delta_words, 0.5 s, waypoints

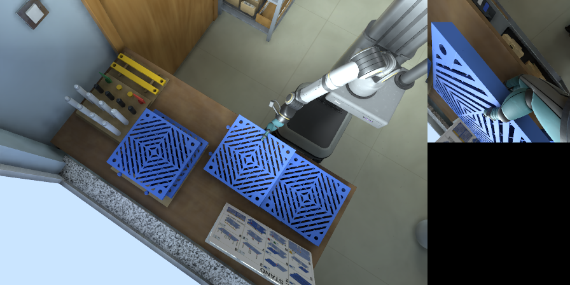R 214 1198 285, -56 0 -83, -9 99 5, 22, tips 17 22 106, 20 57 105, 2 55 103. Base. Camera 1264, 0 98 22, 100 1 0

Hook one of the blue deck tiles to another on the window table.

R right 2 down 10 near 2 tipnear 1 tipleft 1 close 14t501533487i498484495m502486494 B500500500
